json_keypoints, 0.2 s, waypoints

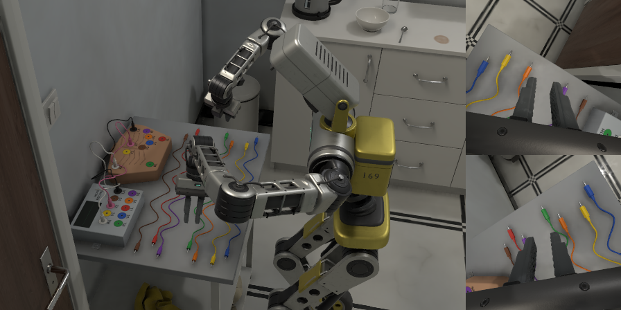R 405 -245 148, 2 -47 -88, -93 31 -19, 21. L 418 238 146, 6 47 -88, 96 23 19, 20. Base. Camera 135 1433 1436, 11 -75 -65, -99 -15 1
{"right": {"points": [402.0, -188.9, 254.1, 423.4, -251.2, 151.8, 385.6, -238.6, 144.3]}, "left": {"points": [410.6, 182.2, 251.9, 437.4, 242.6, 149.8, 399.1, 233.5, 142.2]}, "base": [0.0, 0.0, 0.000]}

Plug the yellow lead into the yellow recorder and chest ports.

{"right": {"points": [370.7, -183.7, 223.0, 388.9, -256.7, 127.3, 349.9, -247.7, 121.6]}, "left": {"points": [382.5, 179.3, 220.1, 407.7, 249.9, 124.3, 368.4, 244.7, 118.5]}}
